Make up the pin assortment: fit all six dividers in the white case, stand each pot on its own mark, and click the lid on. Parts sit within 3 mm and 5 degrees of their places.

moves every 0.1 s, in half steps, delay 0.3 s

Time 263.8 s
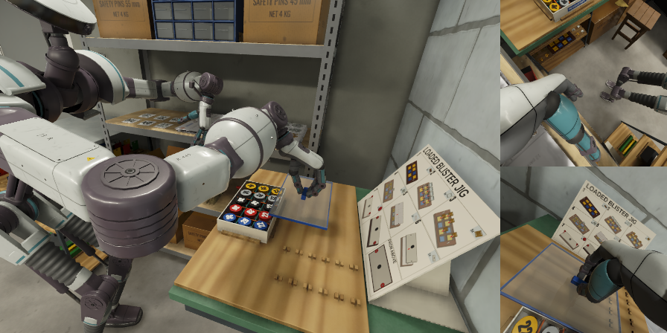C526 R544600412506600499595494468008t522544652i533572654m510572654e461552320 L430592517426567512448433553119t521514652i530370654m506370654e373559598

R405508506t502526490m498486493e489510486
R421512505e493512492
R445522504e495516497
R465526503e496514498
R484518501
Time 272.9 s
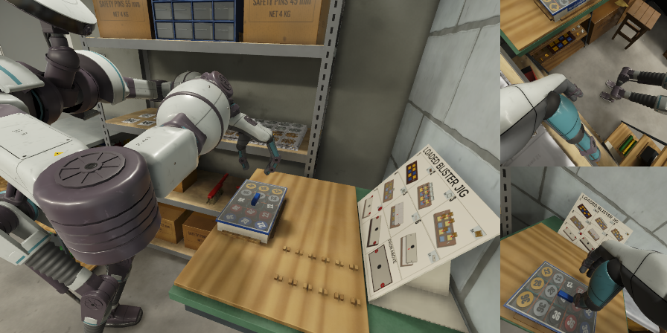C526 R509582415506600499595494470050t522522653i533593654m509593654e457546312 L430592517426567513448433553119t521514652i530370654m506370654e373559598

hold
hold
hold
hold
hold
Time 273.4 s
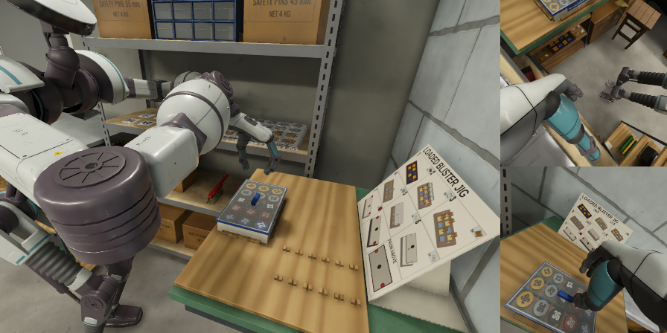C526 R508582415506600499595494470050t522522653i533593654m509593654e458546312 L430592517426567513448433553119t521514652i530370654m506370654e373559598

hold
hold
hold
hold
hold
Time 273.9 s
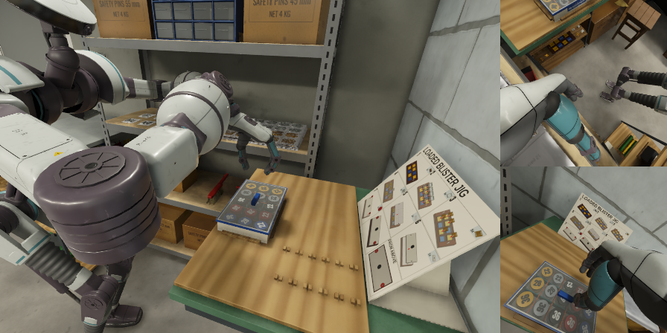C526 R508582415506600499595494470050t522522653i533593654m509593654e458546312 L430592517426567513448433553119t521514652i530370654m506370654e373559598

done
